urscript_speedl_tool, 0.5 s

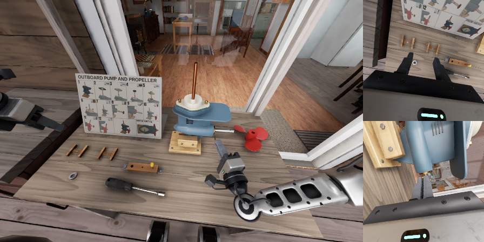R 144 397 272, -16 1 99, 1 -100 1, 3. L -412 277 255, 3 94 34, 100 0 -9, 52. Base. Head 5 45. Camera 510, 0 71 71, 100 0 0

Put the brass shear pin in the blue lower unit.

speedl(in_tool([-0.008, 0.000, 0.008, -0.02, 0.01, -0.01]), a=5) # right
rq_move(255) # right
speedl(in_tool([0.000, 0.001, -0.001, 0.00, 0.00, 0.00]), a=5) # left
rq_move(135) # left
set_base([0.000, 0.000, 0.000])
set_head([0.00, 0.00])
